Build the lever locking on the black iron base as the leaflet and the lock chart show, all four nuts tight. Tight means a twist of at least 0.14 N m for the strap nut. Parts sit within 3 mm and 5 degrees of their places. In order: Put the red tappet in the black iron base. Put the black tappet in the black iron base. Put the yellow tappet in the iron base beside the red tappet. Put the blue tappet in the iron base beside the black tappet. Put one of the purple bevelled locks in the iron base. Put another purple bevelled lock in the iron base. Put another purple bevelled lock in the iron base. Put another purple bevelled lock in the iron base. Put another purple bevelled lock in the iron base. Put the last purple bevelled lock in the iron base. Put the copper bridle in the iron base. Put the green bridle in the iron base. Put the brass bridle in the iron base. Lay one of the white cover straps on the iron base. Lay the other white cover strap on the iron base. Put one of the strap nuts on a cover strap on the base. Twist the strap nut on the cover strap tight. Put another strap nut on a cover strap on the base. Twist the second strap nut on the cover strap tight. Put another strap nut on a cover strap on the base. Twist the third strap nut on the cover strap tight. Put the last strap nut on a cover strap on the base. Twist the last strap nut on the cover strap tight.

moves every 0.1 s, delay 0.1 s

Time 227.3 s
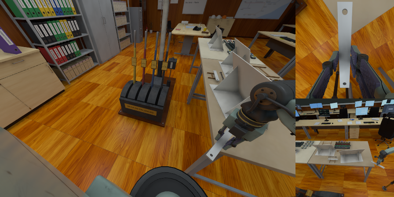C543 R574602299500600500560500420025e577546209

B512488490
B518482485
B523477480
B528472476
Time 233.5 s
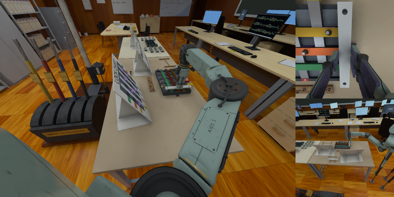C543 R555610406500600500512500401025e561556316

R500506500
R500499500
hold
hold
hold
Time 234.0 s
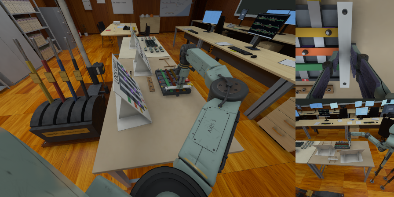C543 R555610406500600500512500401025e561556316

hold
hold
R499498500
R499497500
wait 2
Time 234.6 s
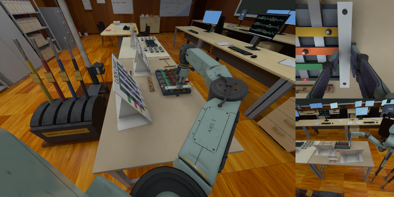C543 R555609406500600500512500401025e561556316

R499501499
R499503499
R500504500
R501504500
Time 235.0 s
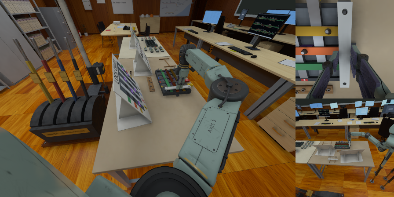C543 R554610406500600500512500401025e561556316

R500505500
R500505500
R500505500
R500504500
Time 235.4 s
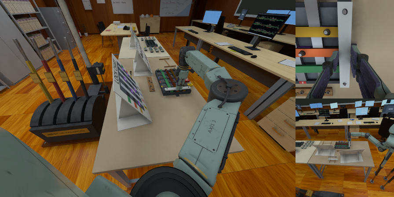C543 R555613406500600500512500401025e561557316

R500504500
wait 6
R500498500
hold
hold
R500499500500499500510
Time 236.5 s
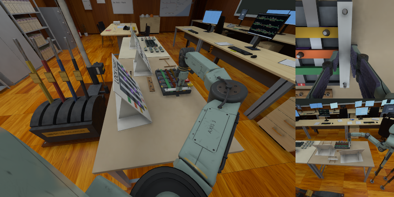C543 R555614406500600500512500401025e562558316

hold
R500500499500500500500
hold
R500500500
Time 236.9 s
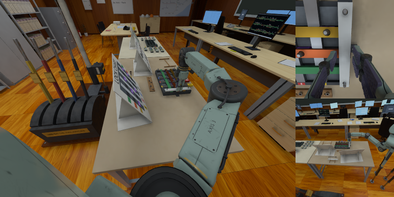C543 R555614406500600500513500401036e562558316

R500493499
R500482498500500500504
R502473487500498500500
R505468470500495500500
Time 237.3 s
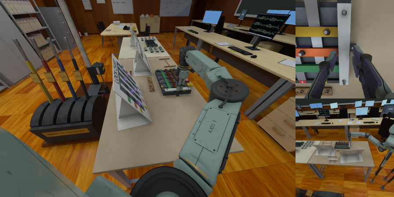C543 R555611405500600500512500401036e562556315

R509474453500492500500
R511487444500490500500
R511497438499489501500
R512501436498488501500e532496442
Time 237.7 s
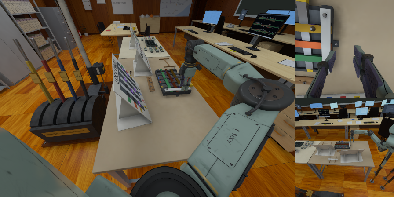C543 R558601389501600501522501403040e573548300

R511501437499487501500e531510444
R511500437499486501500e527513443
R512500435499486501500e521509441
R511500437498486501500e514504441
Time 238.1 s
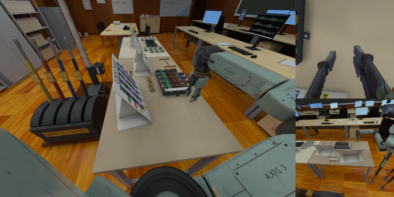C543 R562601362501600501540501408040e586549274

R511501437498486500500e510506440
R511500437499486500500e505506438
R512500436499487501500e499503435
R512500436499487501500
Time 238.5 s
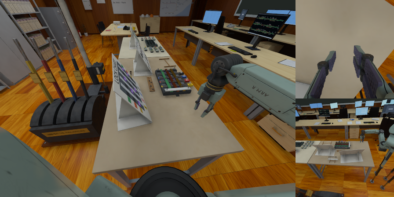C543 R567601335501600501558500418040e590551248

R511501437499488501500
R510501439499490500500
R509500449498492500500
R507500461498494501500e487507463
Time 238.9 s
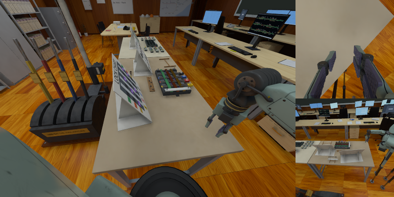C543 R572601310501600501570500429040e586556221

R504500478499497501500e489499477
R501500491
R500500498
hold
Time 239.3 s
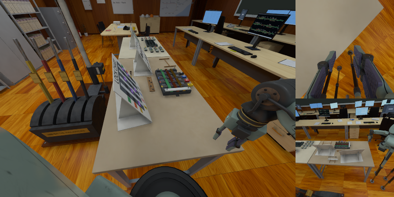C543 R574600299500600501574500433040e582557210

hold
hold
B499501501
B495504507
B487510517
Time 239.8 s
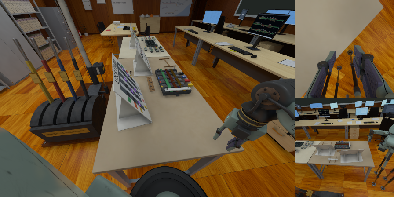C543 R574601299500600500574500433040e582556210

B477517530
B468524542
B461529551
B455532557
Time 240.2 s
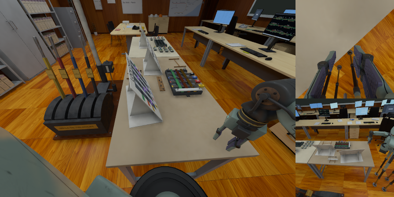C543 R574601299500600500574500433040e582556210

B449536564
B447537568
B445539571
B446538570
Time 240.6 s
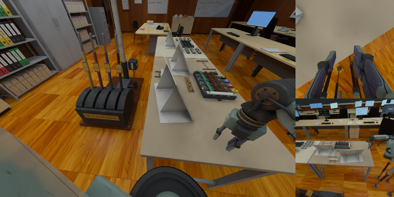C543 R574601299500600500574500433040e582556210

B450535565
B454532559
B458529553
B466525544
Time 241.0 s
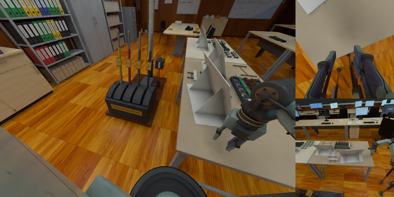C543 R574601299500600500574500433040e582556210

B475519533
B485512521
B493505510
hold
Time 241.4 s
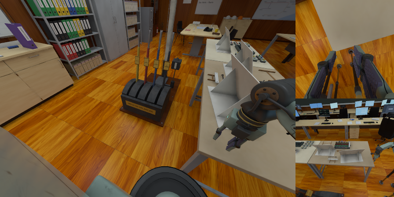C543 R574601299501600500574499433040e582556210

hold
hold
hold
hold
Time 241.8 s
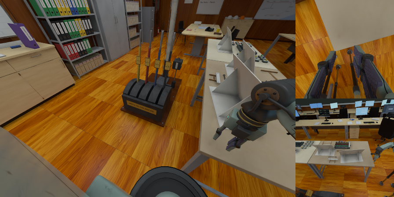C543 R574601299500600500574500433040e582556210

B502501500
B506503500
B512507500
B517510500
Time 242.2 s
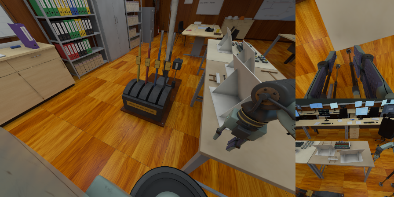C543 R574601299500600500574500433040e582557210

B523513500
B527515500
B532518499
B536520499
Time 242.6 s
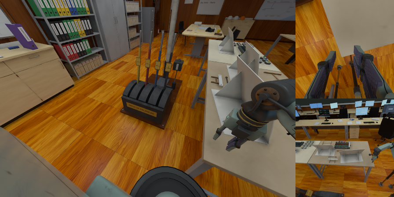C543 R574601299500600500574500433040e582557210

B541523499
B544525500
B548527500
B552529500
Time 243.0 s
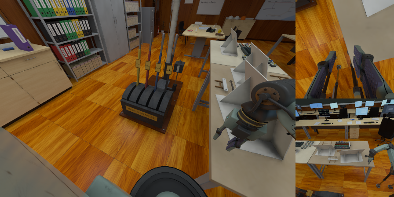C543 R574601299500600500574500433040e582557210

B556531499
B558533499
B561534499
B562535500
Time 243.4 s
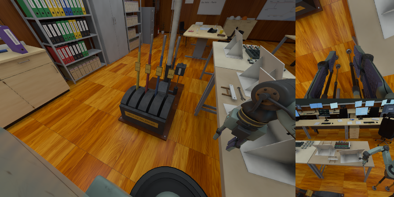C543 R574601299500600500574500433040e582556210

B564536500
B564536499
B565536499
B567537499
